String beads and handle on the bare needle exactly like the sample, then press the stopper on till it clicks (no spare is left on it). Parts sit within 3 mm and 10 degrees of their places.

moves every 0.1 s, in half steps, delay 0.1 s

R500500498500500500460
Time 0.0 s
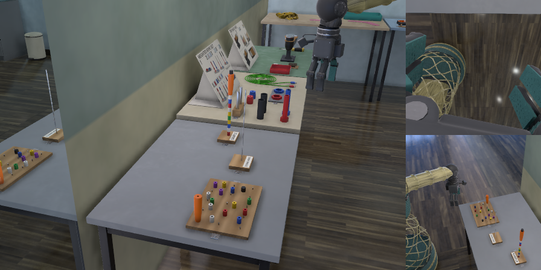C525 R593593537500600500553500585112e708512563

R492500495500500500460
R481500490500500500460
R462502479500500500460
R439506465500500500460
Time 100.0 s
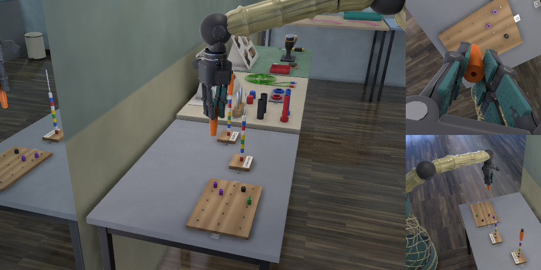C525 R512603514500600500588500547019e629523530

R538448590e547486538
R540454592e547490538
R540462594e545494538
R540466598e543498540
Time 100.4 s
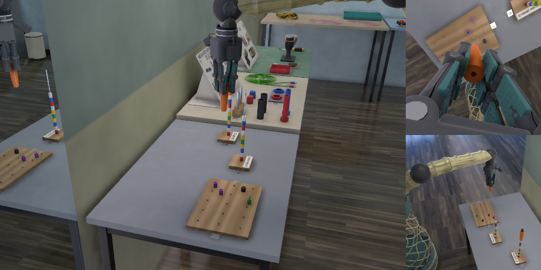C525 R520592534500600500588500547019e639520538

R540474598e541502540
R542482598e539504538
R542488596e539508538
R540492594e535510535
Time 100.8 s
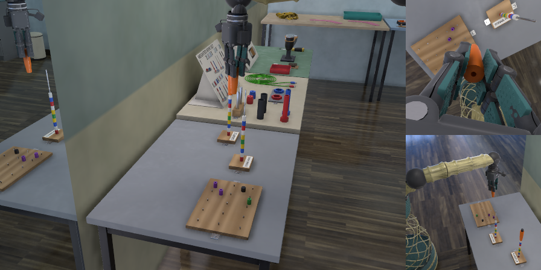C525 R529586555500600500588500547019e649520547

R535496583e529510531
R530500569e524510524
R523502554e519508518
R516502542e513508515
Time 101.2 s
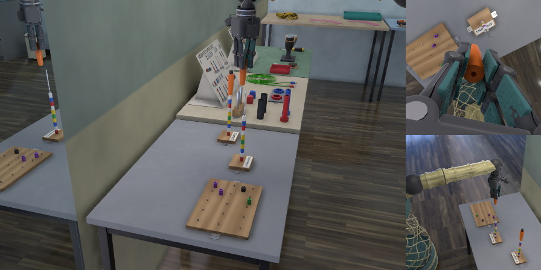C525 R536585572500600500588500547019e655523554

R512502529
R509502517
R503500506
hold
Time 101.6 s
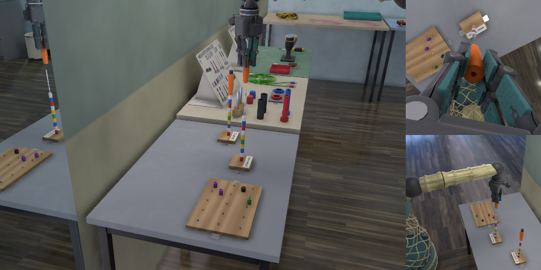C525 R540586581500600500588500547019e658524557

hold
hold
R500508496
R503518494
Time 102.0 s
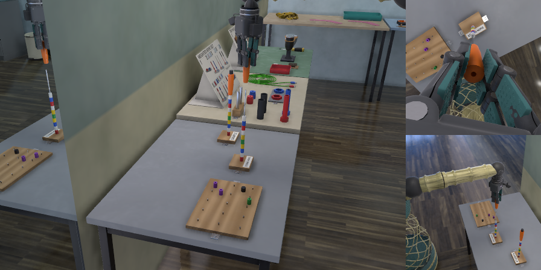C525 R540586581500600500588500547019e657524557

R501524494
R500524496498500500500
R500522498
R500520498
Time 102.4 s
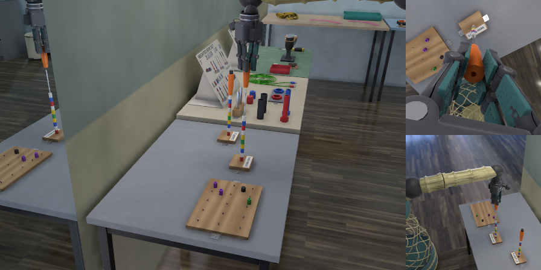C525 R540591580501600500588500547019e658525558

R500524498
R500534498
R500554500e497520514
R500572502e496526518
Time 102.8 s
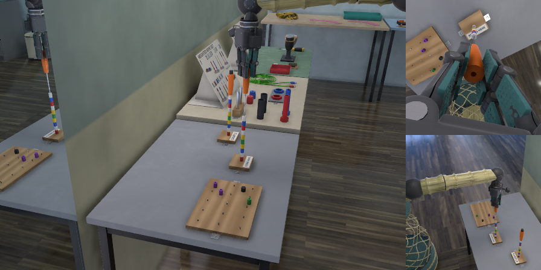C525 R540596580501600499588500547019e657526559

R500580502e494528518
R500574500502500500514e493524513
R500556498502500500500
R498534498
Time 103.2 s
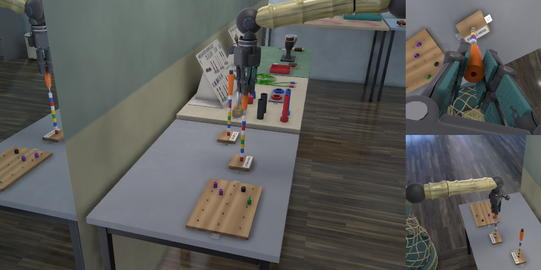C525 R540613580501600499588499547019e656532562

R500512498
hold
hold
hold
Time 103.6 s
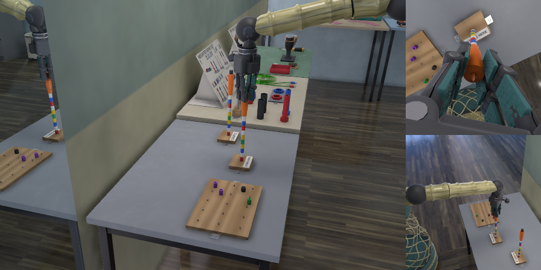C525 R540617580501600500588499547026e656533563

R500500500
hold
hold
hold
R500486498
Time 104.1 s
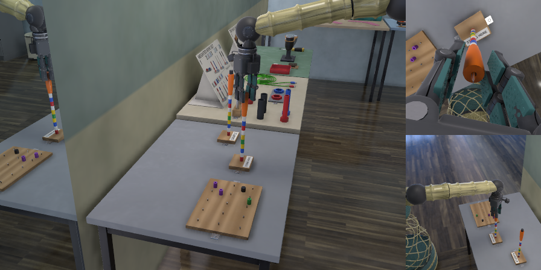C525 R540617580501600500588499547033e656533563

R500470498
R498442496
R499424488e507476487
R496434453e506472482
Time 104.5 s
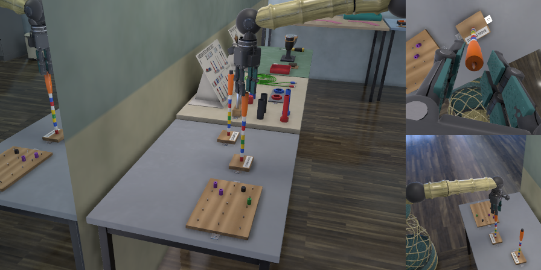C525 R540609580501600500588500547033e656531561

R495462421e500468476
R490500403e494474475
R490532403e488486481
R492558411e483496484
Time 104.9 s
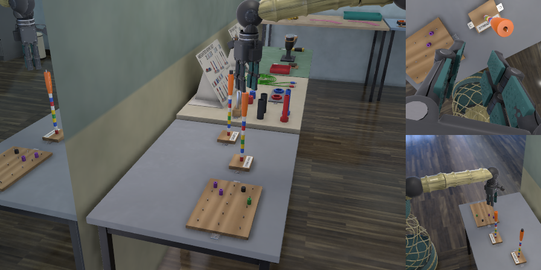C525 R538604563501600500588499547033e657524557

R495574423e479504488
R494584433e474512494
R493588439e472518496
R497594448e470522495
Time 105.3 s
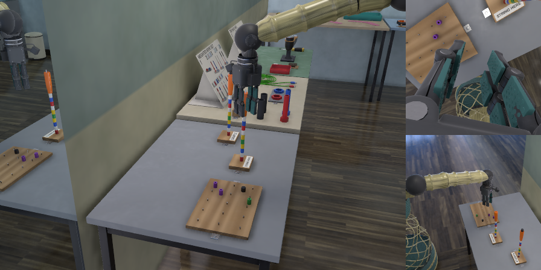C525 R537620547501600500588499547033e652525554

R498598454500500502500e468526497
R497600462e466530497
R497604468e462534497
R496604474e462538499
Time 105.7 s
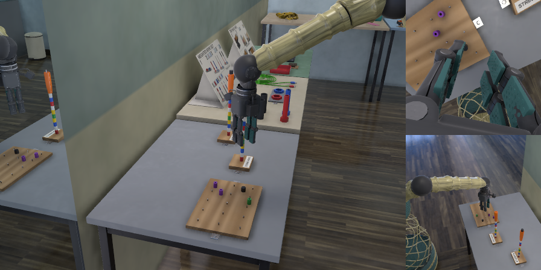C525 R537642537500600500588500547033e644530552

R498602478e462540499
R499594484e466542499
R499584490e472538500
R501574494e476536502
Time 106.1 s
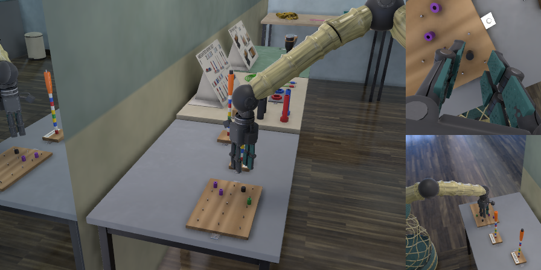C525 R536663533500600500588500547033e636539552

R500562498e480532502
R500548500e484526501
R500538500e488520501
R500524500e494512501
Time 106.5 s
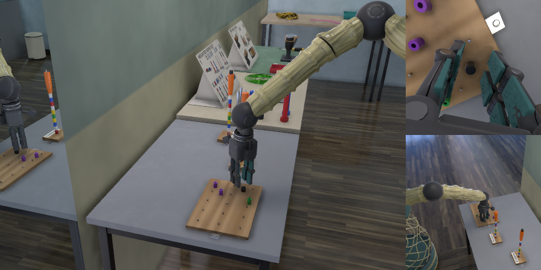C525 R536676532500600500588500547033e631546552

R500514498e496506500
R500508498e498504500
Re500502500
hold
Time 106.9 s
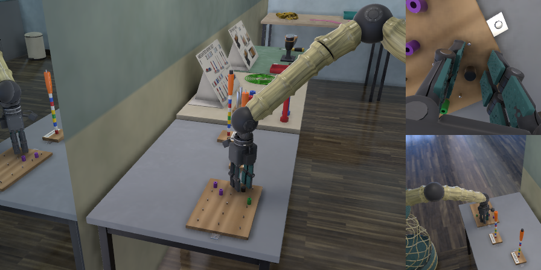C525 R536679532500600500588500547033e630548552

hold
R500498498500500500467
hold
hold
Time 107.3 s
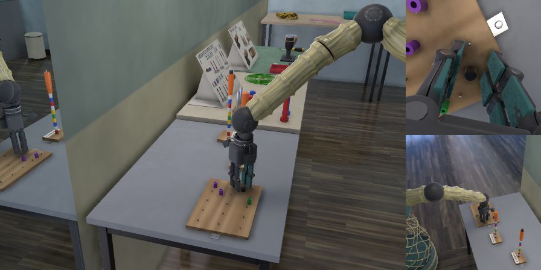C525 R536679532500600500588500547033e630548552

hold
R500500500
R500488500
R500470500
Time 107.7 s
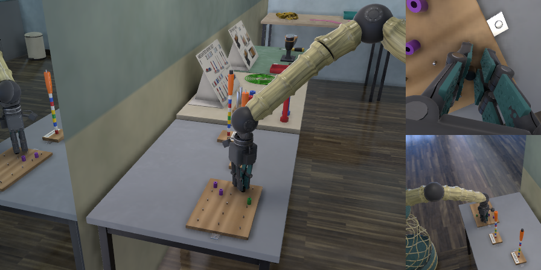C525 R536679532500600500588500547015e630548552

R500442500e520468500
R502418500e528458500
R502400504e534452501
R501396510e536454501
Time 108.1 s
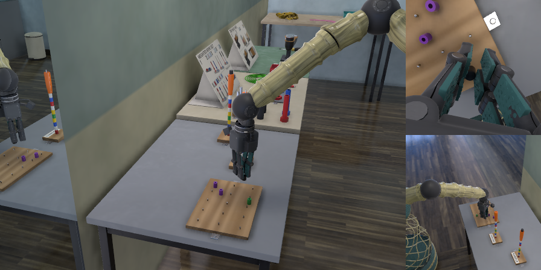C525 R536665533500600500588500547015e634542552

R501394514e538456501
R500394518e538460501
R500392526e538464501
R501396532e536466501
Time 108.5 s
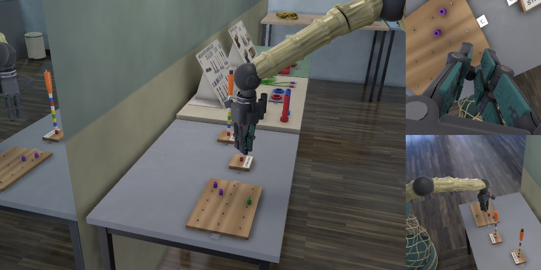C525 R536642536500600500588500547015e642532552

R503400538e534472503
R500402546e532476505
R501408552e528482504
R503414560e524486506
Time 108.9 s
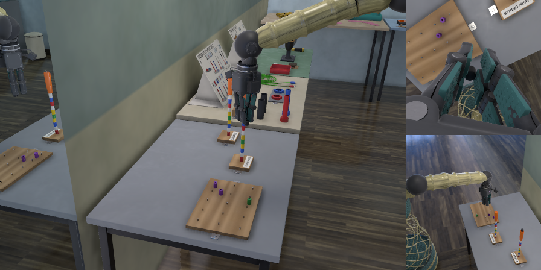C525 R537620545500600500588500547015e650526553

R502420570e521492508
R501428578e517498510
R503444585e511506513
R502458589e507512515
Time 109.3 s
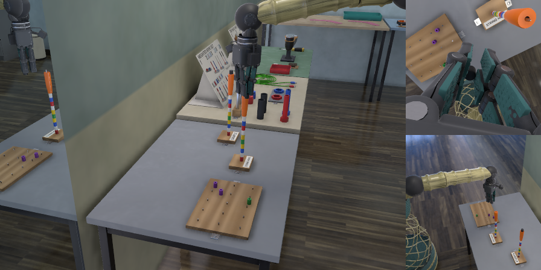C525 R537603561500600500588500547015e655524555

R503476583
R504488573
R501498558
R500502544
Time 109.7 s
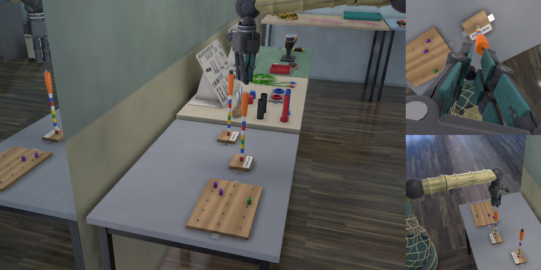C525 R538598579500600500588500547015e656527558

R500504528
R501502516
hold
hold
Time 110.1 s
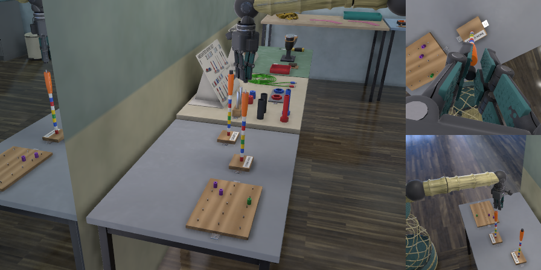C525 R538599585500600500588500547015e655529559

R500500500
hold
hold
R500508496
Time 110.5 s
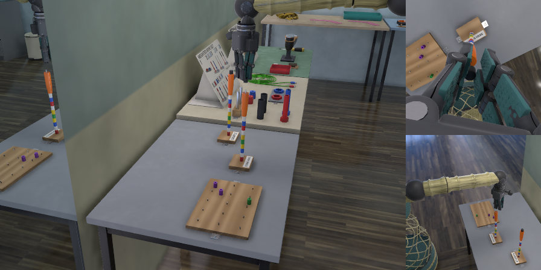C525 R538599585500600500588500547015e655529559

R503518492e505508508
R503524494
R502524498
R500522498
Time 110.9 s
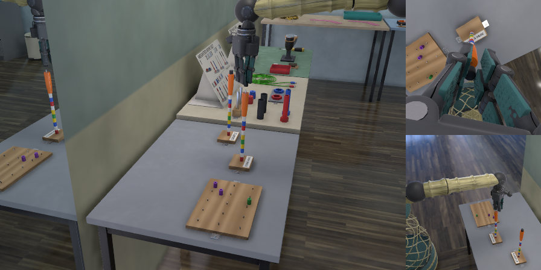C525 R538603584500600500588500547015e655530560

R500518498
R500514498
R500514500
R500516500
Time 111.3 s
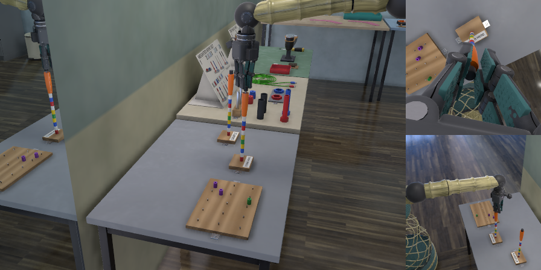C525 R538607584500600500588500547015e655531561

R500518500
R500520500
R500526500
hold
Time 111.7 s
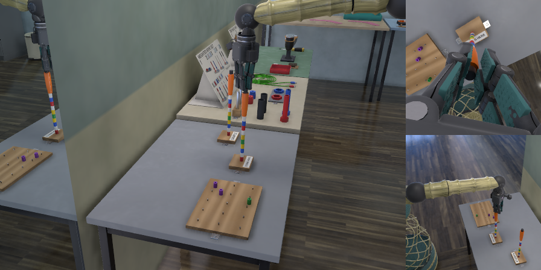C525 R538608584500600500588500547015e655532561

R500526500
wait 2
R500512500
R500500500
R500496500
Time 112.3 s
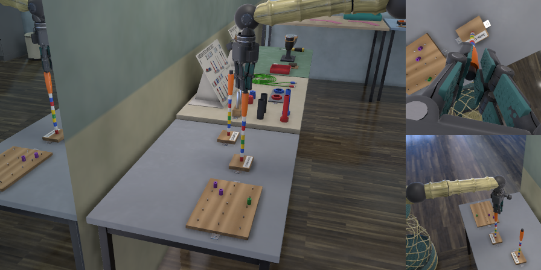C525 R538608584500600500588500547015e655532561

hold
hold
R500496500500500500517
hold
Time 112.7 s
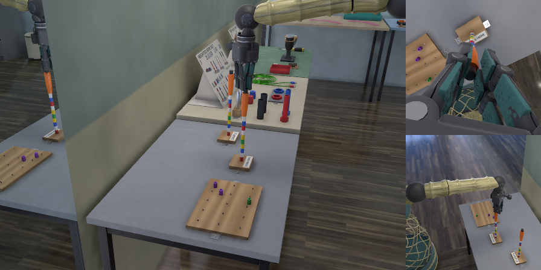C525 R538608584500600500588500547015e655531561

hold
hold
R500494498e502504504
R500484498
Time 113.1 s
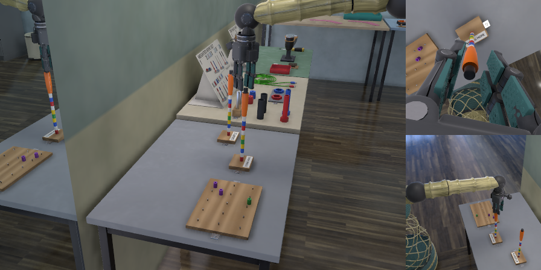C525 R538608584500600500588500547032e655531561

R500466498
R500444496
R507430485
R515428471e521466486
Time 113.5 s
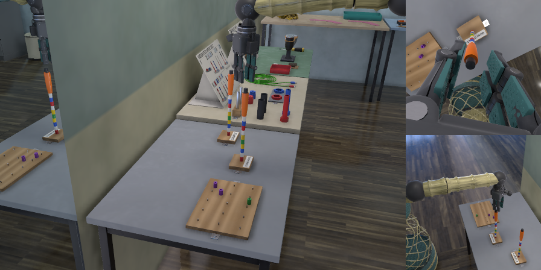C525 R538601584500600500588500547032e656529560

R519440462e527468490
R522460458e527472492
R519478464
R512488475
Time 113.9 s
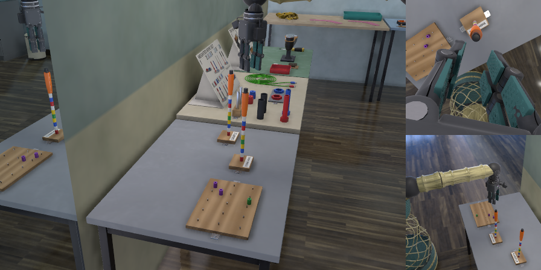C525 R543587575500600500588500547032e661522557

R507496487
R503498494
hold
hold
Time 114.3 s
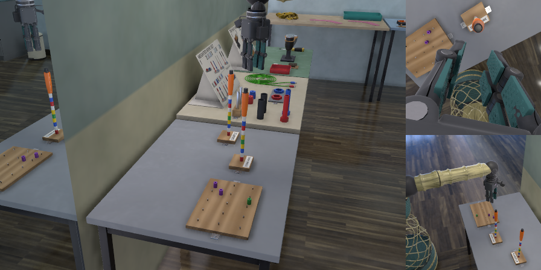C525 R544586573500600500588500547032e663520557

hold
hold
hold
hold
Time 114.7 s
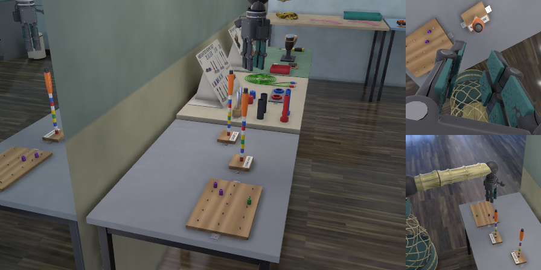C525 R544586573500600500588500547032e663520557

hold
hold
hold
hold
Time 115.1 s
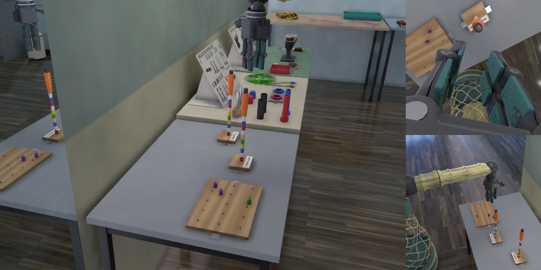C525 R544586573500600500588500547032e663520557

done
